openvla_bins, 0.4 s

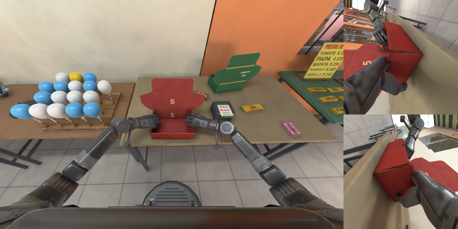R 124 53 722, -25 -5 97, -94 -21 -26, 15, tips 14 37 122, 20 66 124, 4 67 125, -12 69 120, -28 71 109. L -125 56 725, 5 -1 100, -100 4 6, 30, tips 15 -24 125, 21 -69 125, 4 -69 125, -13 -70 121, -27 -72 109. Base. Head 0 50. Camera 633, 0 -63 -78

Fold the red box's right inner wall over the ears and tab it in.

128 130 130 127 137 121 1 128 135 125 128 125 127 128 128 128 128 129 129 128 128 128 128 128 128 128 128 128 79 128 128 128 128 128 128 128 128 128 128 128 128 128 128 128 128 128 128 128 128
